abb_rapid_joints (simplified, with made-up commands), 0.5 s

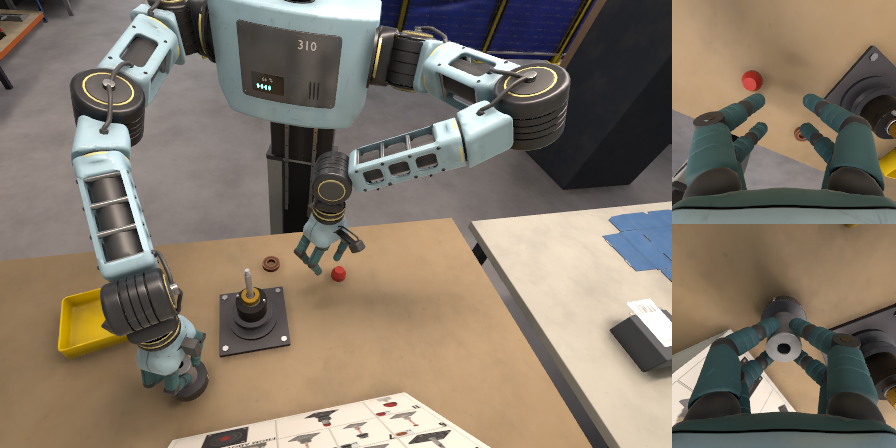R joints 84 4 -113 41 -76 70 41, 595 -80 928, 0 0 -100, -100 8 0, 9, tips 20 -12 129, 19 13 130, -19 14 130, -19 -14 130. L joints 106 38 -127 127 -97 61 49, 342 124 964, 0 0 -100, 78 -62 0, 38, tips 19 27 131, 19 -27 131, -19 -27 131, -19 27 131. Torso joints 801. Base. Camera 784 144 1544, -69 0 -73, -12 99 11
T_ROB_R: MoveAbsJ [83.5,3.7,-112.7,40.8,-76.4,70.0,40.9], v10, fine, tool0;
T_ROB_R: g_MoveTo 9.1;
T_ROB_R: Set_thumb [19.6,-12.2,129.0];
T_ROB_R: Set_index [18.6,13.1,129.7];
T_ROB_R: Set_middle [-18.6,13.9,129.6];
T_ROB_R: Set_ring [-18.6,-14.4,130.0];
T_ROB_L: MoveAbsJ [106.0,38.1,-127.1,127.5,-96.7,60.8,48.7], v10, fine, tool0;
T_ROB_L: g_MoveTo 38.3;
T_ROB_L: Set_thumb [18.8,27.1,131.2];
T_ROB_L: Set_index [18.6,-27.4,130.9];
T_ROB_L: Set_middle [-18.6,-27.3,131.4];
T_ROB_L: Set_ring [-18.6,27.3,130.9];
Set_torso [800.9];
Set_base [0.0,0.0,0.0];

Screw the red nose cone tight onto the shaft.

T_ROB_R: MoveAbsJ [83.5,3.7,-112.4,40.9,-76.7,70.1,41.1], v10, fine, tool0;
T_ROB_R: g_MoveTo 0.0;
T_ROB_R: Set_thumb [17.6,1.8,123.0];
T_ROB_R: Set_index [19.6,-13.0,115.6];
T_ROB_R: Set_middle [-17.6,-12.1,115.6];
T_ROB_R: Set_ring [-17.6,14.5,114.0];
T_ROB_L: MoveAbsJ [90.5,49.5,-125.7,131.5,-115.1,64.0,107.4], v150, fine, tool0;
T_ROB_L: Set_thumb [19.0,27.4,131.1];
T_ROB_L: Set_middle [-18.6,-28.0,131.1];
T_ROB_L: Set_ring [-18.6,28.0,131.1];
Set_torso [802.1];
